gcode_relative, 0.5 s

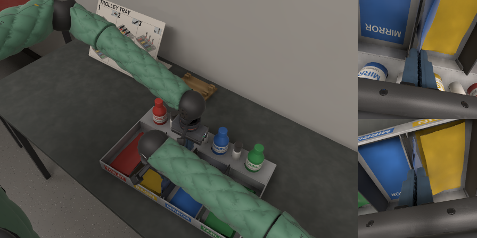R 529 -147 117, 18 2 -98, -9 100 0, 3. L 668 -135 116, -1 1 -100, -10 100 1, 2. Base. Camera 187 -472 922, 52 41 -75, 62 -79 0

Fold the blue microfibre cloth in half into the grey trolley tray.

T1 G91 G1 X2.0 Y-27.8 Z-16.8 A2.2 B0.6 C0.0 S4.3
T2 G91 G1 X2.8 Y-27.7 Z-16.2 A2.1 B-0.1 C-0.1 S4.4
